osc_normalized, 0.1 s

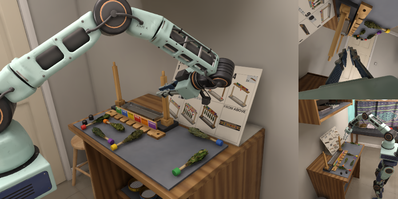R 584 -8 213, 0 92 -39, -83 -22 -52, 13. Base. Camera -26 -653 529, 60 72 -36, 74 -67 -10

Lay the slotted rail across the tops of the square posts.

[-0.071, 0.091, 0.001, -0.020, -0.179, 0.089, 0.81, 0.000, 0.000, 0.000]
